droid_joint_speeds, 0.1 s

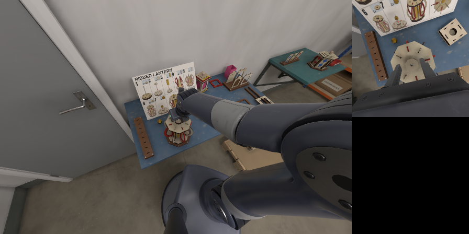R joints -47 12 110 -1 38 4, 328 284 206, 24 24 -94, 70 -72 0, 52. Torso joints 503. Base. Camera 6 178 717, 52 19 -83, 35 -94 0

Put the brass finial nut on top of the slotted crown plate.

[-0.17, 0.43, -0.63, 0.04, 0.28, 0.90, 0.59, -0.001, 0.000, 0.000, 0.00]
